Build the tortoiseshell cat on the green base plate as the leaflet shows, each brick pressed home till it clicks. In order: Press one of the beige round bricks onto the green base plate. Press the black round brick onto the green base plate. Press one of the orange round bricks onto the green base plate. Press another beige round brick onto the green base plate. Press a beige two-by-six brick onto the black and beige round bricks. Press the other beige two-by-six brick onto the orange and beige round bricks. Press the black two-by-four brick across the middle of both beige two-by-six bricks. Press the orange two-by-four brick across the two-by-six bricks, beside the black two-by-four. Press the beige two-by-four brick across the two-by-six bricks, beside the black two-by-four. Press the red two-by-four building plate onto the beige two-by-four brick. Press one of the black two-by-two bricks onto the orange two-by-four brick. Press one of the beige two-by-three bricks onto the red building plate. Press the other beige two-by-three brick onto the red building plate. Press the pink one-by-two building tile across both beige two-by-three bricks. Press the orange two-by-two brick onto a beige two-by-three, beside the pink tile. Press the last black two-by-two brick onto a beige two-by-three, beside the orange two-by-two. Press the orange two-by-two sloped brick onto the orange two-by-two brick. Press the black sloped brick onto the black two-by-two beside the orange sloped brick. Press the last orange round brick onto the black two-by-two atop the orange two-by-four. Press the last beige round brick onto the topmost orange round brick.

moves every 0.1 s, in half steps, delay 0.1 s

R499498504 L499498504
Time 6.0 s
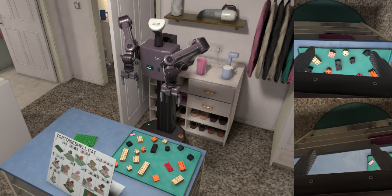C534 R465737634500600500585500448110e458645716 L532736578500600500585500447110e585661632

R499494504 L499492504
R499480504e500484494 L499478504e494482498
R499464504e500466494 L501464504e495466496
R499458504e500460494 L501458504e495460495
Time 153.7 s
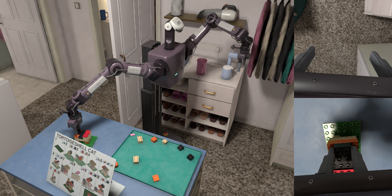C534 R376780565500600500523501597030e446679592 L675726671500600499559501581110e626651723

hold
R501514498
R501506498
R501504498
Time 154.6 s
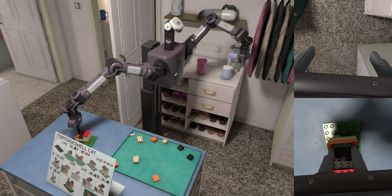C534 R376780565500600500524500597030e446678593 L675726671500600499559501581110e627651723

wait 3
R499506498500500500532
hold
hold
R499506496502500501500
hold
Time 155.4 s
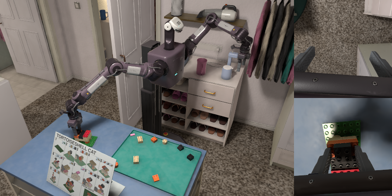C534 R376780565500600500524500597060e446678592 L675726671500600500559501581110e627651723

R501502498
R502494499
R504482495
R513472489500498500500
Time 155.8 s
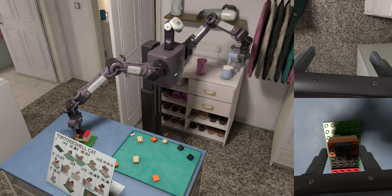C534 R377778565500600500524500597062e447676592 L675726671500600499559500581110e627651723

R528468481
R546476471500496500500
R563486462500496500500
R578496453501494498500
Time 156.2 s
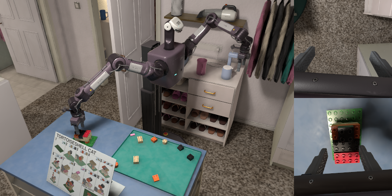C534 R385772561499600500521500598062e451670592 L675726671500600499559500581110e627651723

R587504450501494498500
R589512450500494500500
R587514450500492500500
R588514448500492500500
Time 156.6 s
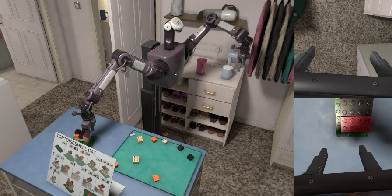C534 R406773549500600500516500599062e460661587 L675726671500600500559500581110e627651723

R590514449500492500500
R590514449501492498500
R590514449501492498500
R589516450500494500500
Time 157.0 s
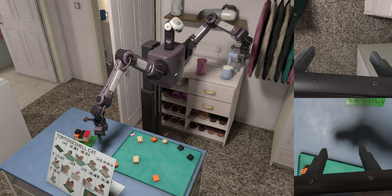C534 R427776538500600500510500600062e465658583 L675726671500600500559500581110e626651723

R587516450500494500500
R587514450502492501500
R588514448502492501500
R590514449500492500500
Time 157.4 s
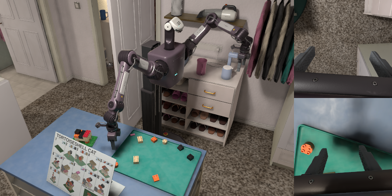C534 R444778529499600500505500600062e468658580 L675726671500600500559500581110e626651723

R590516449500494500500
R585516451500494500500
R578518453500494500500
R565522460500496500500
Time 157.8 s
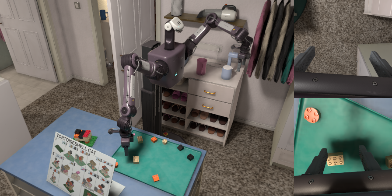C534 R465781518499600500500500600062e473662572 L675726671500600500559500581110e626651723

R553526467500496500500
R536526475
R521524483
R509518490
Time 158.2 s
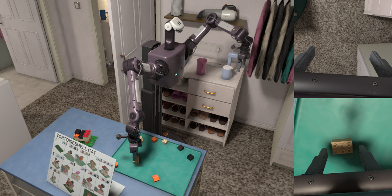C534 R474786513499600500498500600062e474667567 L675726671500600500559500581110e626651723

hold
hold
hold
R504512495501498498500
R504522495
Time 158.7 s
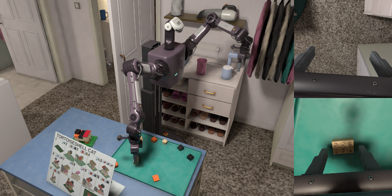C534 R474787513500600500498500600062e474668567 L675726671500600499559501581110e626651723

R502532494
R502534494
R502528494
R502520494
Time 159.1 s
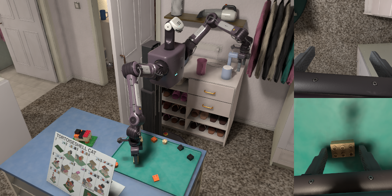C534 R474792513500600500497500600062e473671565 L675726671500600500559500581110e626651723

R501512496
hold
hold
hold
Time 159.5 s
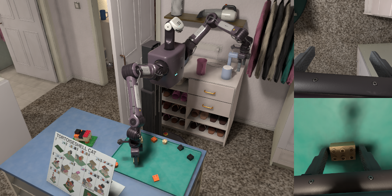C534 R474794513500600500497500600062e473672565 L675726671500600499559501581110e626651723

hold
hold
R502504492
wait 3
R502504494500500500460
R502504494500500500460
R502504494500500500460
hold
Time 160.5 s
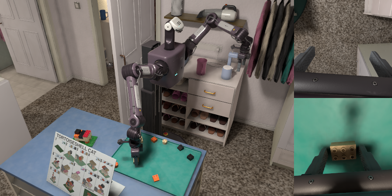C534 R475794513500600500498500600062e473673564 L675726671500600500559500581110e626651723

R500504494500500500460
R500504494500498500490
R494502498500496500490
R482498505500494500490
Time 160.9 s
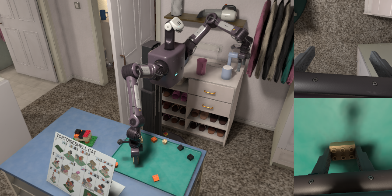C534 R474794513501600500497500600046e473672565 L675726671500600500559500581110e626651723

R464494517500486500500
R445488526502478501500
R431482532502472501500e505448535
R426480535500468500500
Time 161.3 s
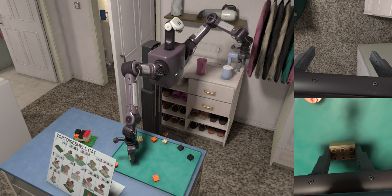C534 R465791518501600500484500599046e473667568 L675726671500600500559501581110e626651724

R425480537500464500500
R428482536500464500500
R431482532500464500500
R431484532499464502500
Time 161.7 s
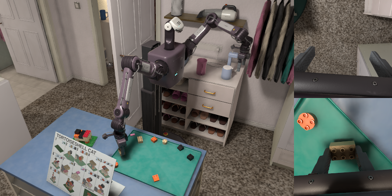C534 R448786527501600500458501591046e473662573 L675726671500600499559501581110e626651723

R431484532499464502500
R432484533502464501500
R433482531502464501500
R433484531500466500500
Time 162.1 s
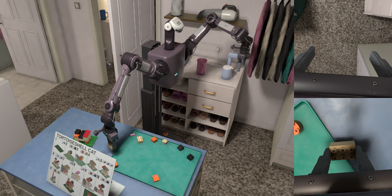C534 R435782534500600500437500578046e473660574 L675726671500600499559501581110e626651723

R432484533500466500500
R430482534500464500500
R430482534500464500500
R426482535500464500500
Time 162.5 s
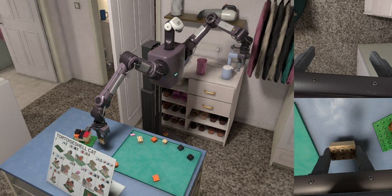C534 R418777543500600500416501555046e469661576 L675726671500600499559501581110e626651723

R425484537499466502500
R425486537499468502500
R432492533502472501500
R442500527502478501500
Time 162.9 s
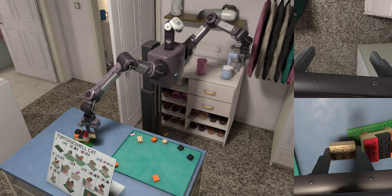C534 R403773551500600499406500534046e465663578 L675726671500600499559501581110e626651723

R460508518500486500500
R477514508500492500500
R489514503
R496510499
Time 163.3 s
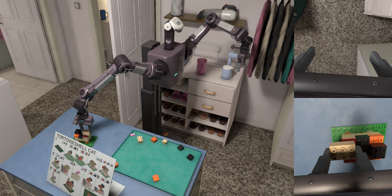C534 R394774556501600500402501522046e460668579 L675726671500600499559501581110e627651723

hold
hold
R499502496
R499504498
R498510499500504500500
